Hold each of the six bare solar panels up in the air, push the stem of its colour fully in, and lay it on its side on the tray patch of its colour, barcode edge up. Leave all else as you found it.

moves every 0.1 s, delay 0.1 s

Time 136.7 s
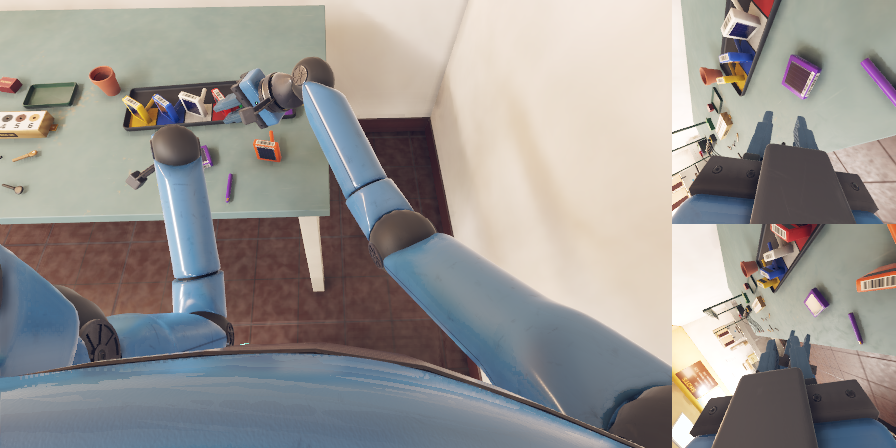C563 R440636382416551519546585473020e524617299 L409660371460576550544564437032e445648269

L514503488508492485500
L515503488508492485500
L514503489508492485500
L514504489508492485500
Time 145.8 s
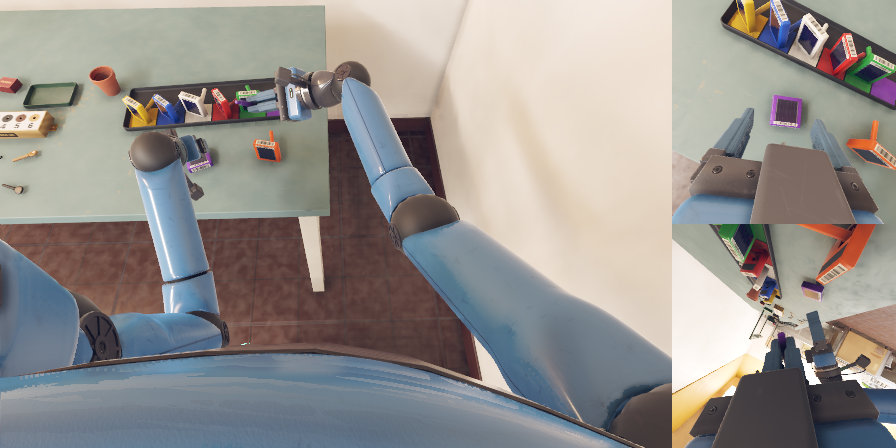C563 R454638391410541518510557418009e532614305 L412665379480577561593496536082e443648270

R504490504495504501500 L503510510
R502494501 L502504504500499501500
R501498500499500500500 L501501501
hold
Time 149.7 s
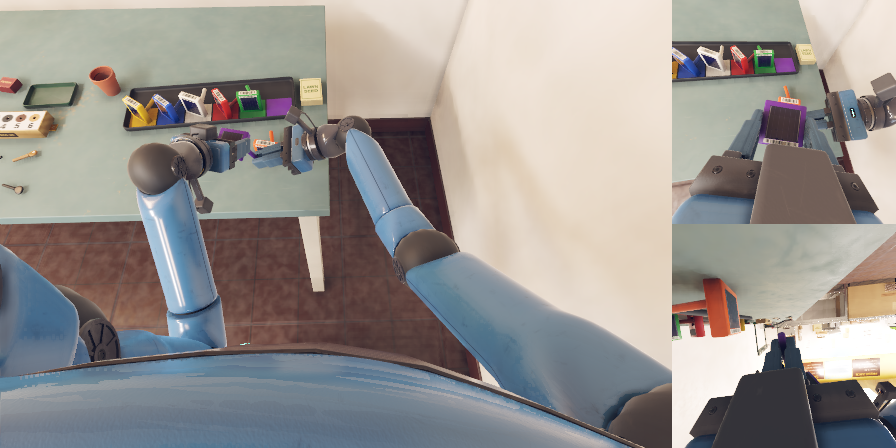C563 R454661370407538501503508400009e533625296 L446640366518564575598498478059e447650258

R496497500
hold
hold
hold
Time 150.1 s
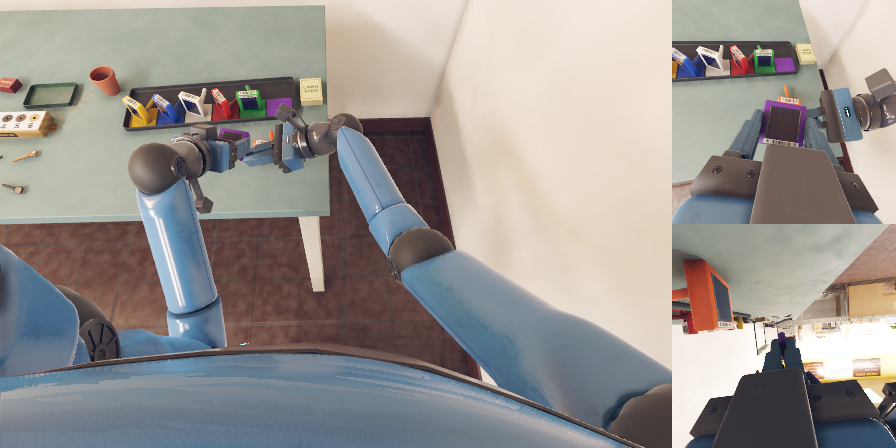C563 R449659370407538501503508400009e532624296 L446640366518564575598498478059e447650258

L500499499
hold
hold
L500500500
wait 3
R500498499 L501501500
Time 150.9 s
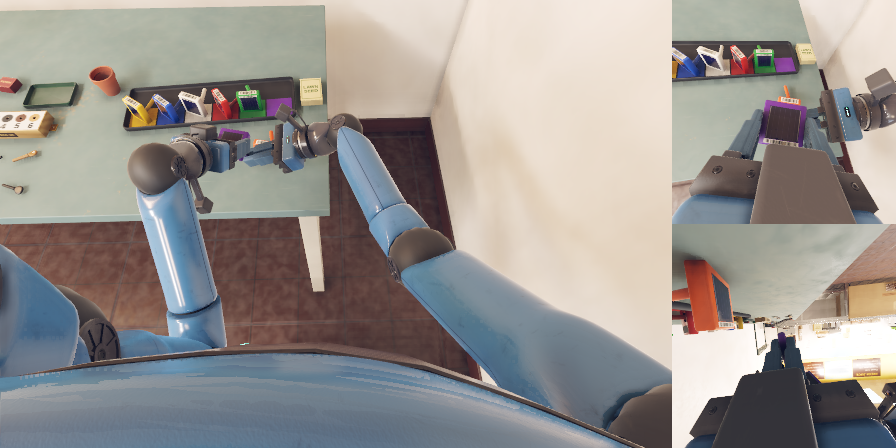C563 R449659370407538501503508400009e532624296 L446640366518564575598498478059e447650258

R499497499 L501502500
R498496499499500500500 L501503500
R498496499 L501503500
R499497499 L501502500
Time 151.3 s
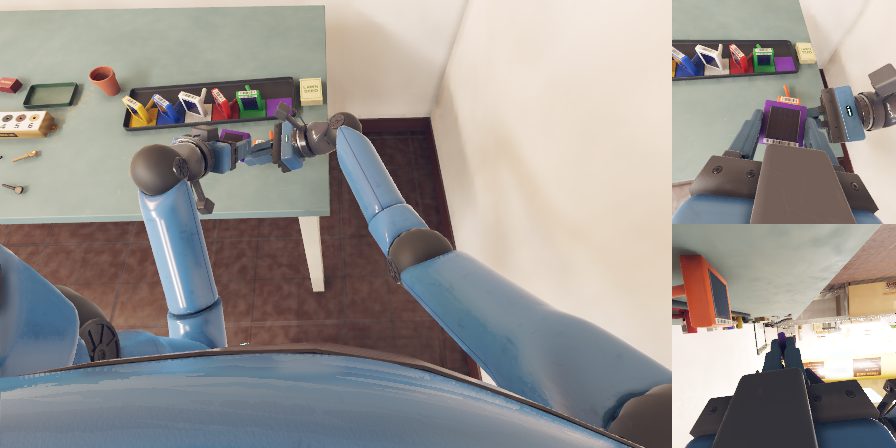C563 R449658370407538501502507400009e532624296 L447641366518564575598498478059e447650258

R500498499 L501501500
R500498500
R499498500 L501501499
R499497500 L501502499
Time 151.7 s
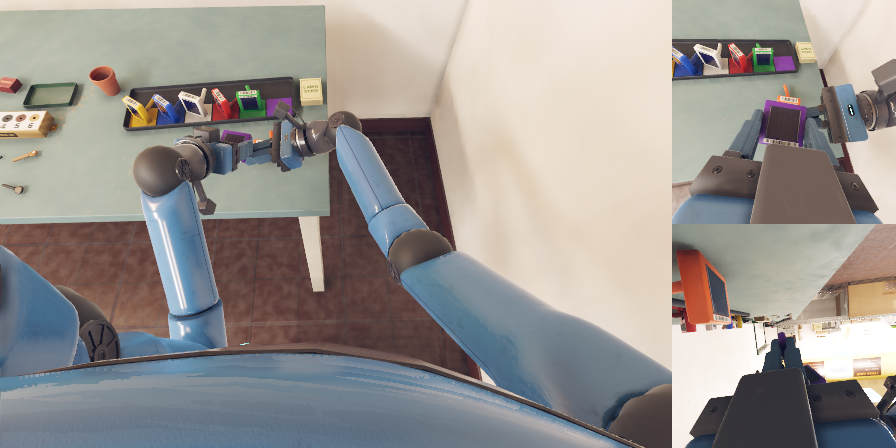C563 R449657370407538500503507400009e532624295 L447642366518564575598498478059e447650257

R499496500500500500500 L502503500
R498496500
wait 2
R499497499 L501501500
R500497499 L501500499
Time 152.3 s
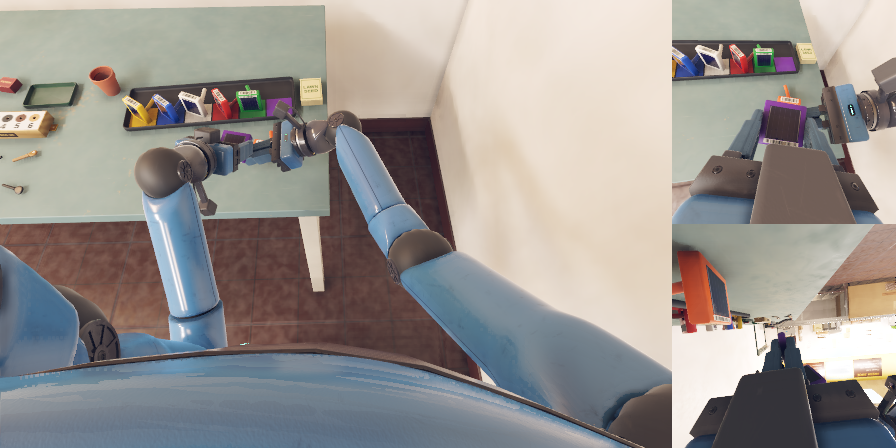C563 R449658369408539500503507400009e532624295 L447642366517563575598499479059e447650257

R501497500
R501498502 L500501500
R499499503
R498499503
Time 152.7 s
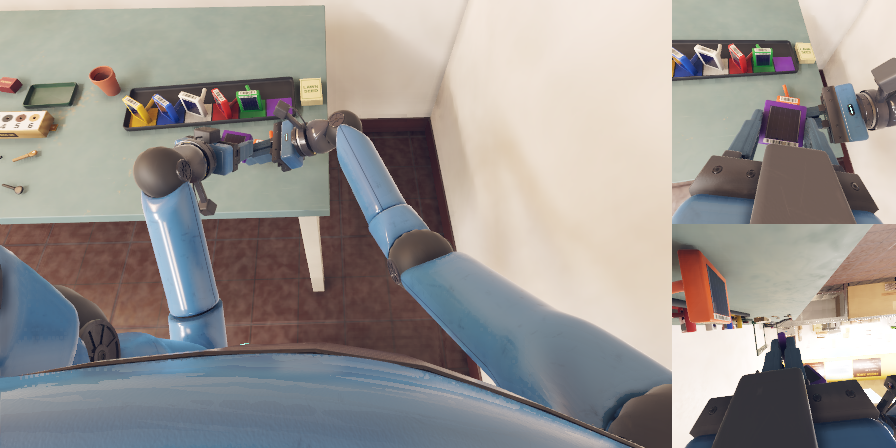C563 R449657370408539500503508400009e532624295 L447642366518564575598498478059e447650257

R498499501
R497500499
R497500498
R498500496
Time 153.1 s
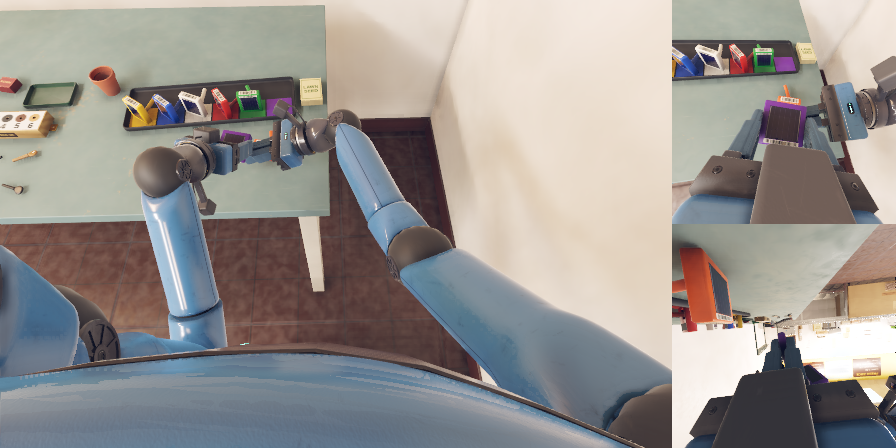C563 R448657370408538500503508400009e531623296 L447642366518564575598498478059e447650257

R500499496
R501499497
R502499498
R502499499
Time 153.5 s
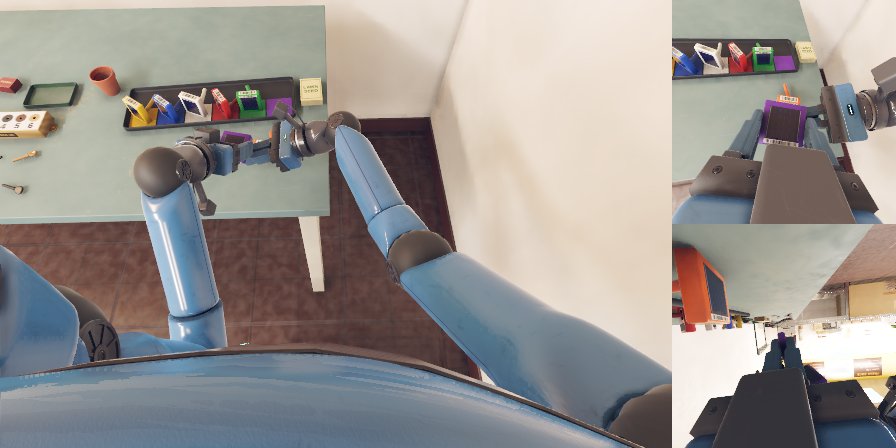C563 R448657369408538501502507400009e532624295 L447642366518564575598498478059e447650257

R500498500 L500500501
R499498501 L500501501
hold
hold
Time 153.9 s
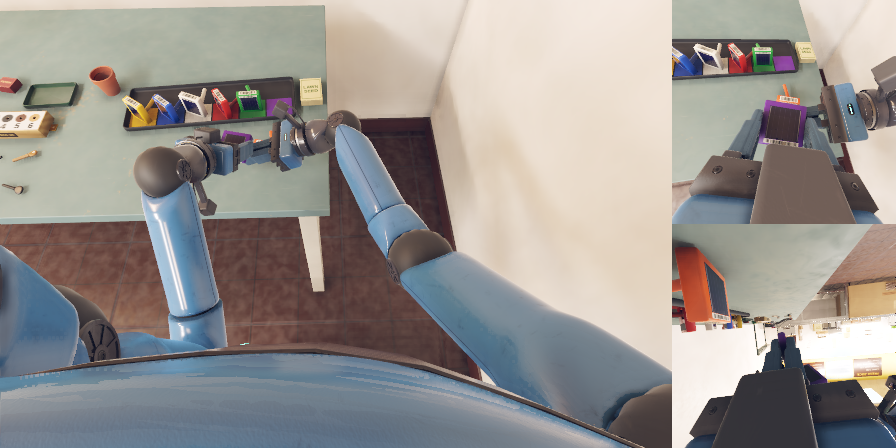C563 R448657369408538500503507400009e532624295 L447642366518564575598498478059e447650257

hold
R499500500
L500500500
R499500501 L500499500
R500500501
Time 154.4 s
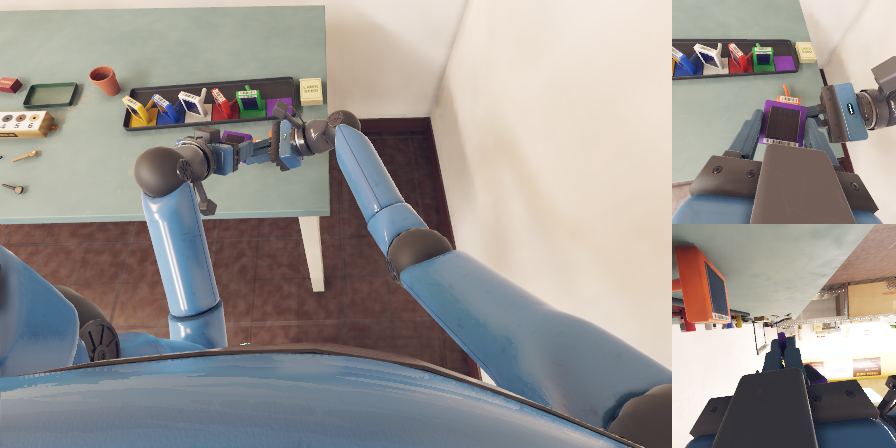C563 R448657370407538500503508400009e531624296 L447642366518564575598498478059e447650257

hold
R502500500
R502499499
R501499499
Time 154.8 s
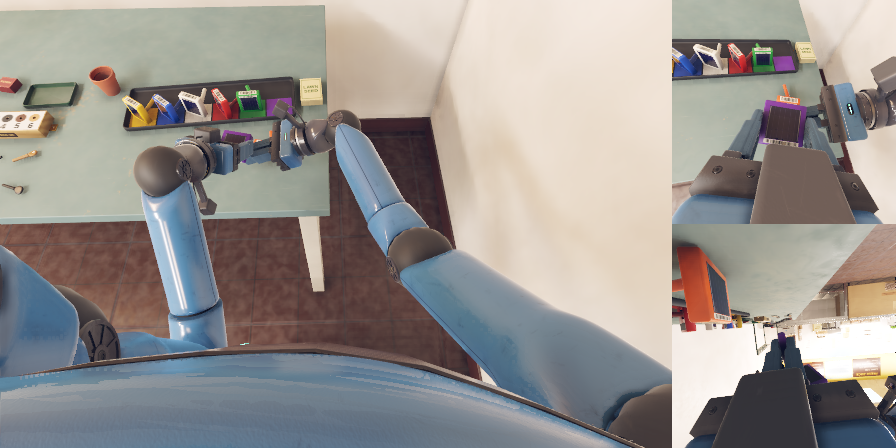C563 R448657370408538500503508400009e531624296 L447642366518564575597498478059e447650257

R500500498
R499500498
R499500499
R499500500
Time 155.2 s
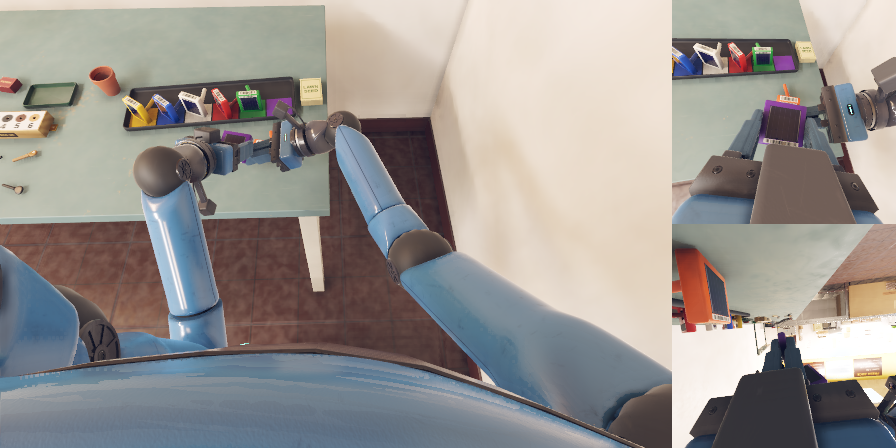C563 R448657369408538501502507400009e532624295 L447642366518564575598498478059e447650257

R499500500
R499500500
R499499500 L501501500
R500498500
hold
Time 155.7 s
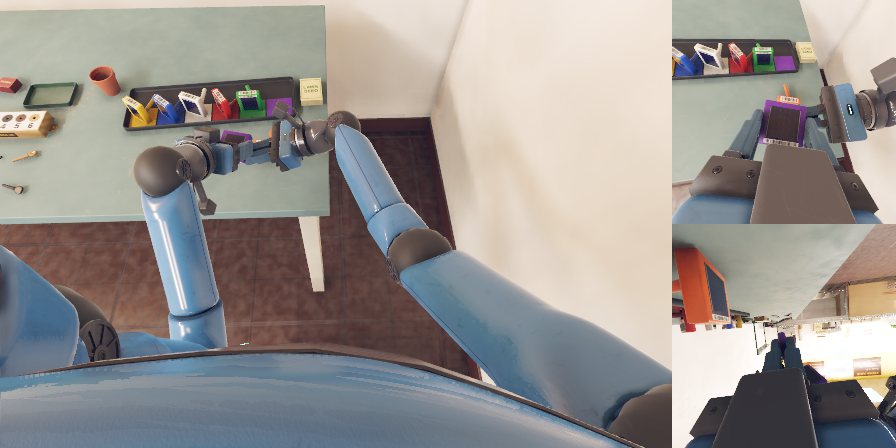C563 R448657370407538500503507400009e531624296 L447642366518564575598498478059e447650257

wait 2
R499499500
R499500500 L500500500
R499500499 L500499500
R500500499
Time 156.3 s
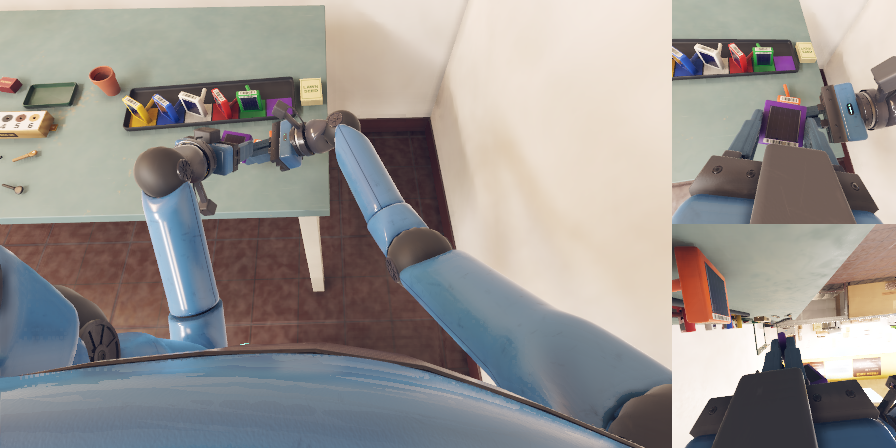C563 R448657370407538500503507400009e531624296 L447642366518564575598498478059e447650257

hold
R501500499
hold
R501499500
hold
R500499501 L500500500
hold
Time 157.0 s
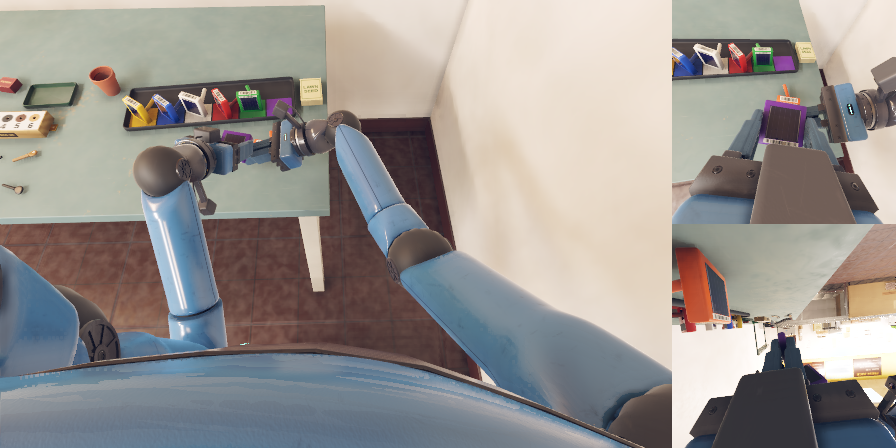C563 R448657370408538500503507400009e532624296 L447642366518564575598498478059e447650257

R499500501
R499500500
R499500499
R499499499 L501501499
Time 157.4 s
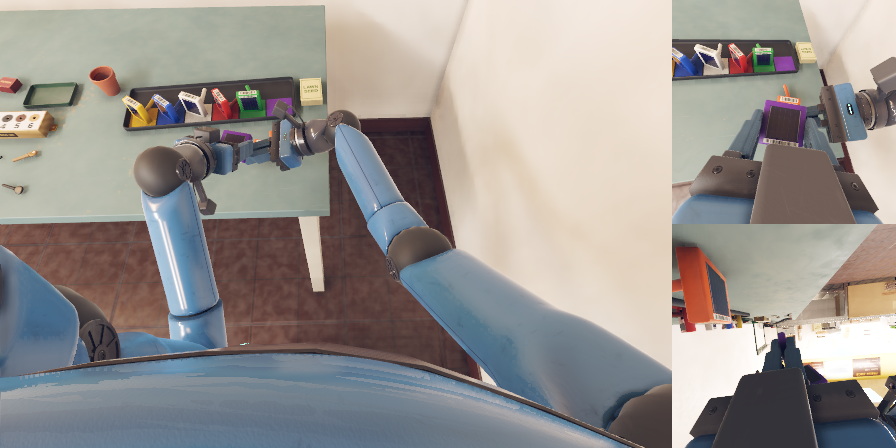C563 R448657370408538500503508400009e531623296 L447642366518564575598498478059e447650257

R500498499
hold
L501501500
R499498500
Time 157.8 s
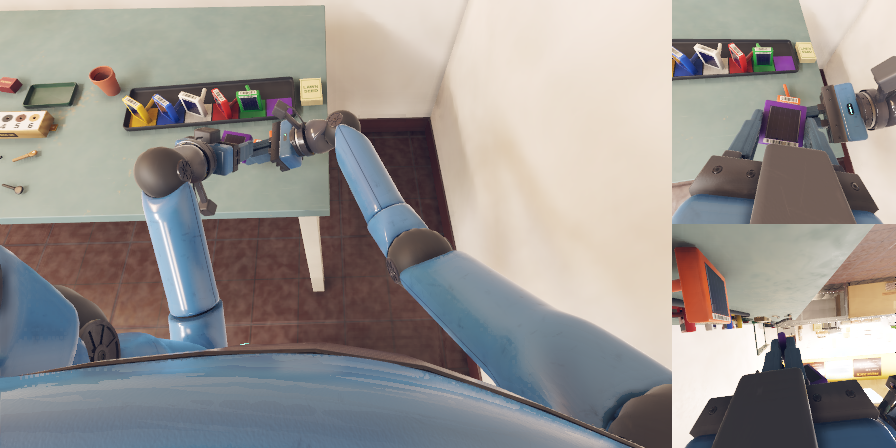C563 R448657370408538500503507400009e531624296 L447642366518564575598498478059e447650257

hold
hold
R499496499 L502503500499501499500
R498494499500500501500 L503505500
R496492499 L503507500498501499500
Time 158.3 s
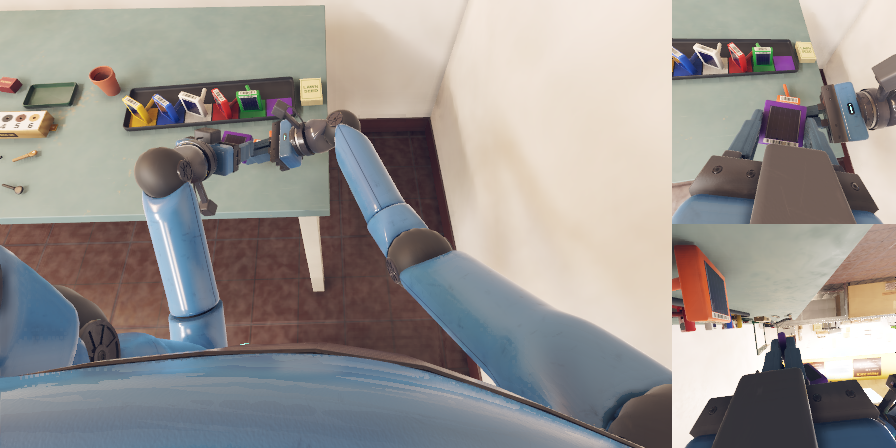C563 R448657369408538501502507400009e531624295 L448643366518564575597498478059e447650257

R495490499501499502500 L504509500
L504509500497502499500
hold
R496491500
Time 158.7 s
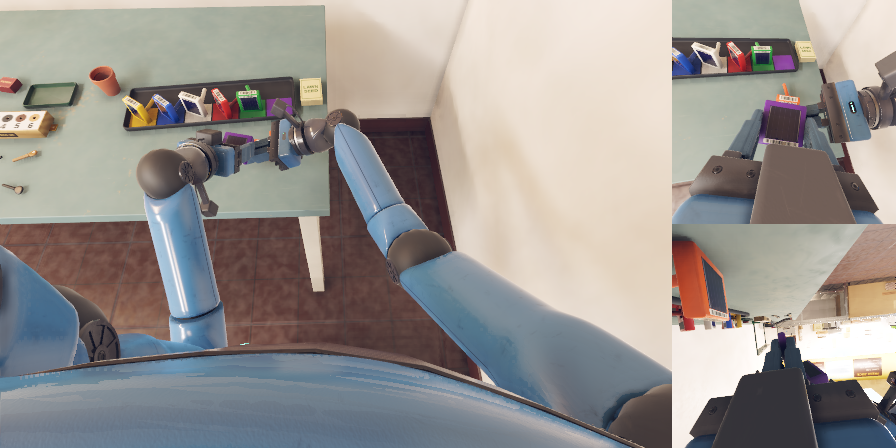C563 R448656369408538500503507400009e531624295 L448643366518564575597498478059e447650256

R496492500
R497494500 L503505500498501499500
R498496500500500501500 L502503500499500499500
R499498500500500500500 L501501501500500499500
R500500501 L500499500500499500500
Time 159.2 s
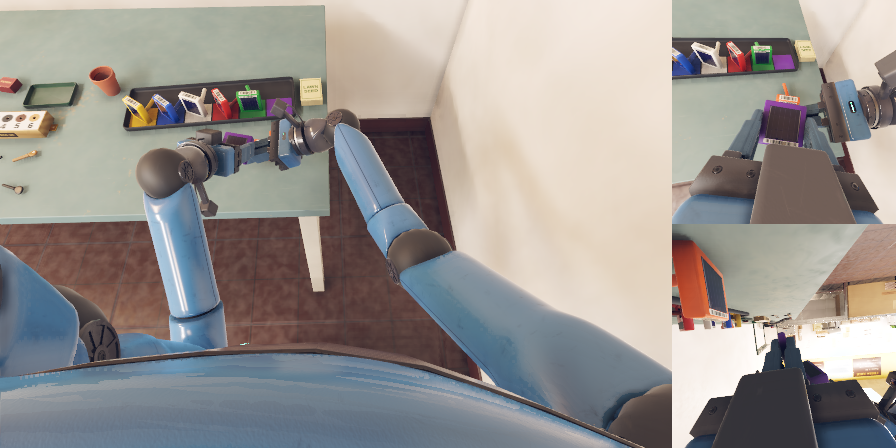C563 R448656369408538500503507400009e531624295 L448643366518564575597498478059e447650256

R500501500 L499499500
L500499500
hold
L500498500501500500500
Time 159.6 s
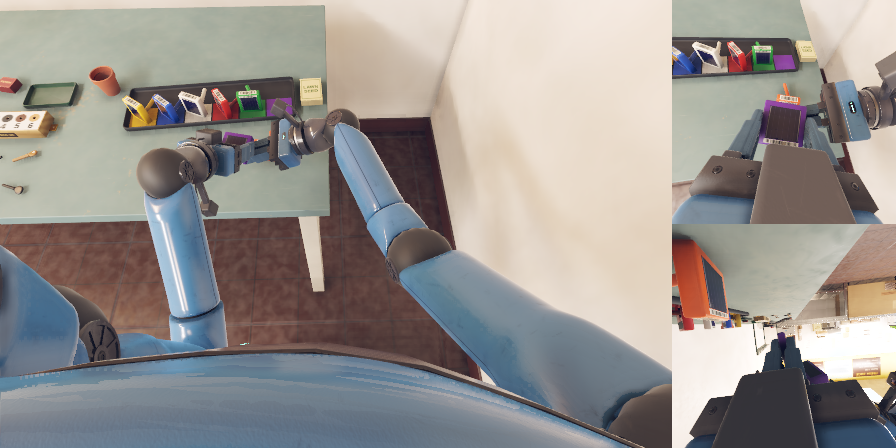C563 R448656369408538500503507400009e531624296 L448643366518564575598498478059e447650256

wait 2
R500500500500500499511 L500499500
L500500500500500500500
R500500499500500500500
hold
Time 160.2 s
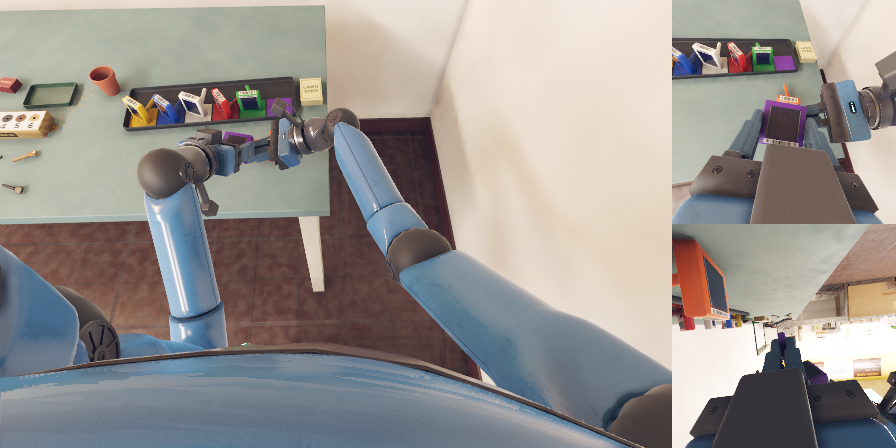C563 R448656370408539500503507400009e531624296 L448643366518564575598498478059e447650256

R500499500
hold
hold
hold
R506497500
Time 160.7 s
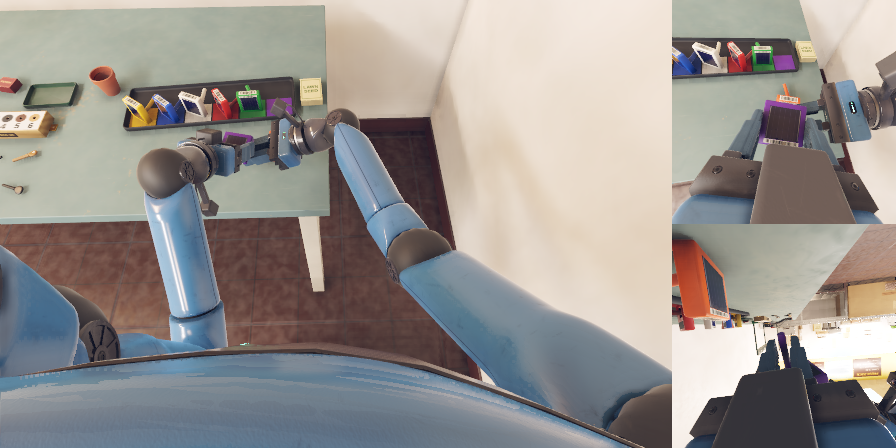C563 R448656369408538500503507400020e531624295 L448643366518564575598498478059e447650256

R513495499
R523494497501500499500 L501498501500501501500
R531494494502500498500 L502496503499503503500
R534495492502501498500 L502491507499506507500
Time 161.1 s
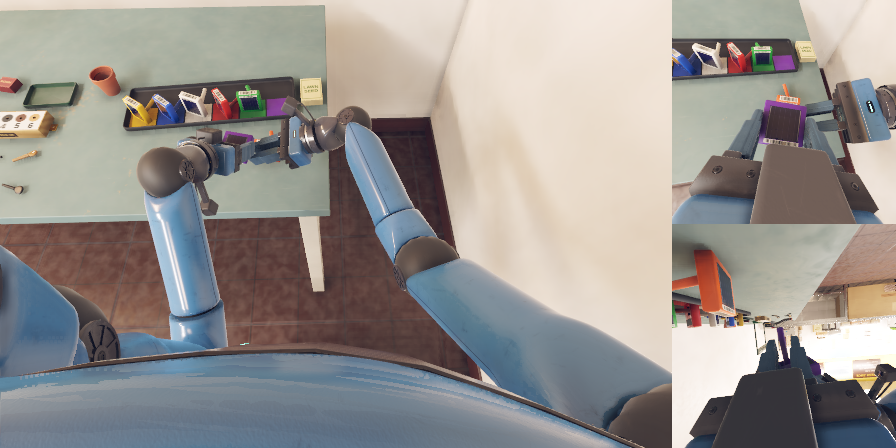C563 R455654369408540501503509400020e534627293 L448643366518564574597499477059e447650257

R533498489502501498500 L503487510498508510500
R532499488503501497500 L504485513497510513500
R531500488503501497500 L504485515497511515500
R532500488503501497500 L504487515497511515500
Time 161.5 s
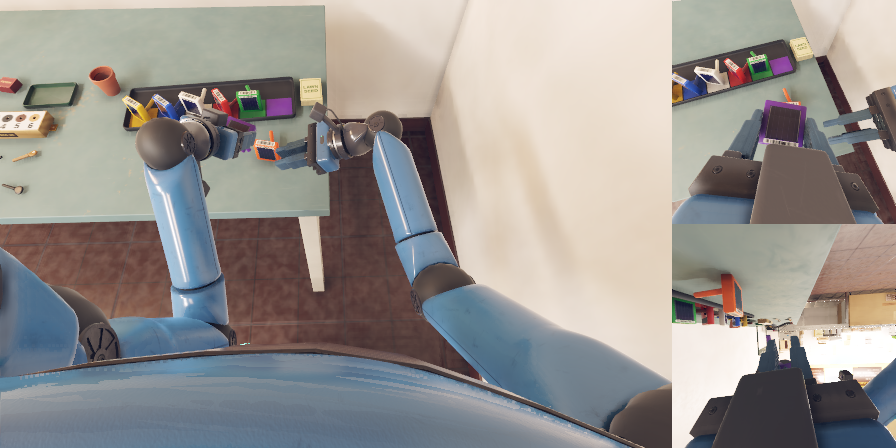C563 R470653364410543505501513401020e542635285 L449637371516570570592515464059e446649268

R532500488503500497500 L503489515497511514500
R532499487503500497500 L503490515497512515500
R532499487503501496500 L504492515497512515500
R532499488503501496500 L504494515497511515500
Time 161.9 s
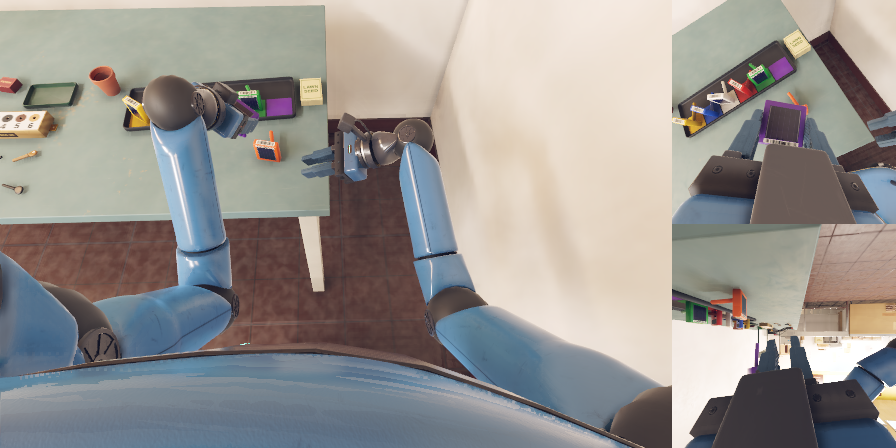C563 R485653359412547508500517402020e548640277 L451633378512576564579532447059e446645282

R532499489503501497500 L503496515497511515500
R530499489503500497500 L503497515498511515500
R527500489503500497500 L503498515498511514500
R519500492 L503500515497512514500
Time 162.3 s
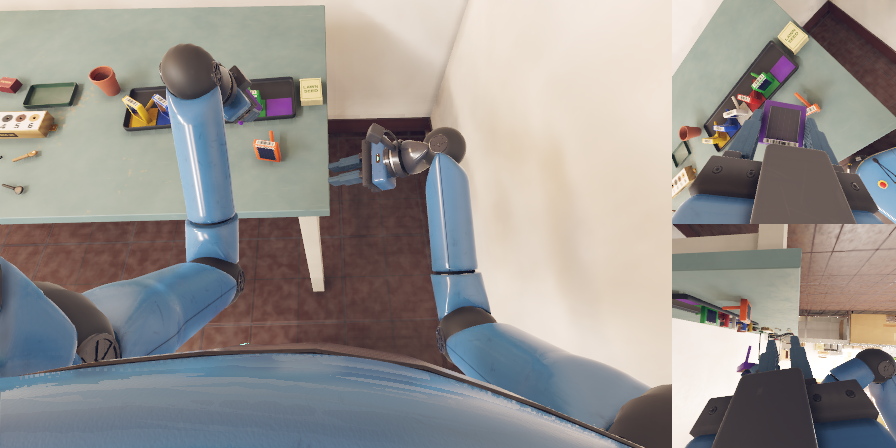C563 R498653354415551512500522402020e552643270 L452632385504581559559546434059e448641292

R511500496501500499500 L503502515497512515500
R504499499 L503503516497511515500
L503503516497511515500
R500500500 L502504515498511515500
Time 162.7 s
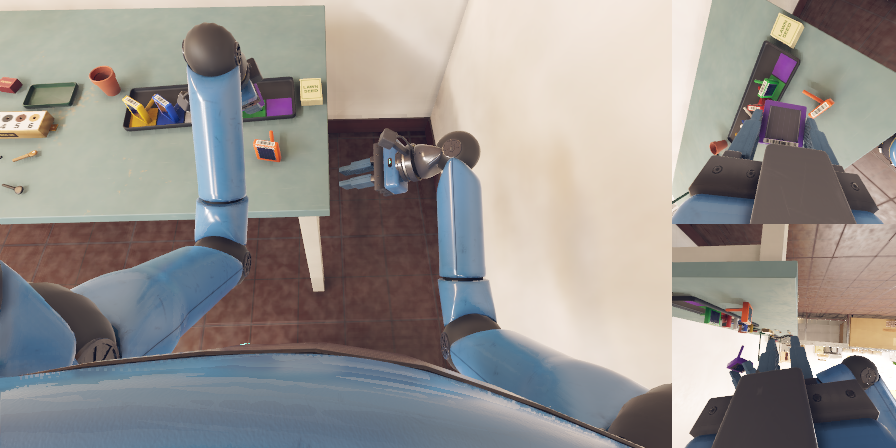C563 R503653352416552513500524403020e554644268 L454633392496584555535552422059e451637299

L503504515498512515500
L503505515497512515500
L503506516497511514500
L503507516498511514500
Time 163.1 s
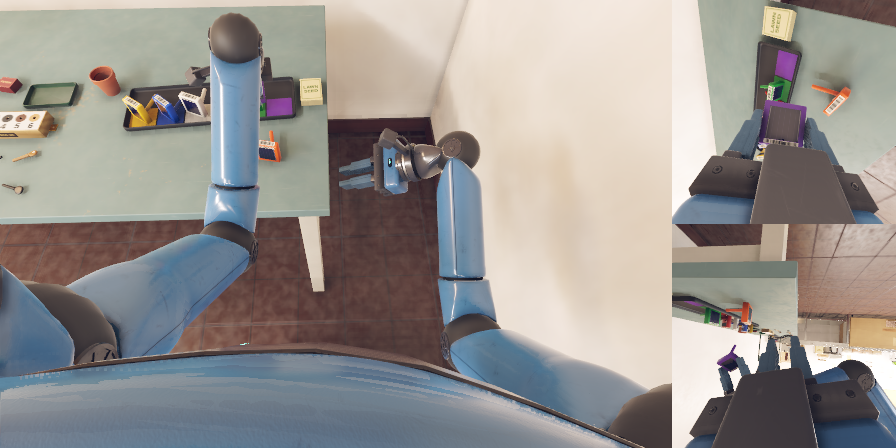C563 R503653352416552513500524403020e554644268 L455635399486584552508554416059e454633304

L503507516498512515500
L503508515497512515500
L503508516497511515500
L503510516498511515500
